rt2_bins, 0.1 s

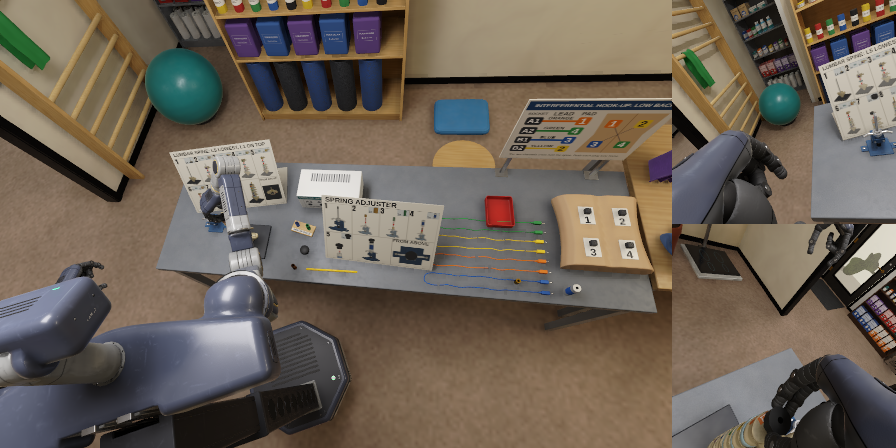R 522 -77 287, -2 0 -100, -9 100 1, 20, tips 15 28 124, 24 64 125, 6 63 125, -10 43 56, -22 42 51. L 423 333 343, 17 -26 -95, -98 0 -17, 30, tips 15 -16 124, 15 -78 125, 7 -43 74, -10 -40 66, -21 -39 59. Base. Camera -120 -440 1305, 42 0 -91, -30 -94 -14

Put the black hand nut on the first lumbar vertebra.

0 128 128 127 128 128 128 240 128 128 128 128 128 128 128 128 128 128 128 128 128 128 128 128 128 128 128 128 128 174 128 128 128 128 128 128 128 128 128 128 128 128 128 128 128 128 128 128
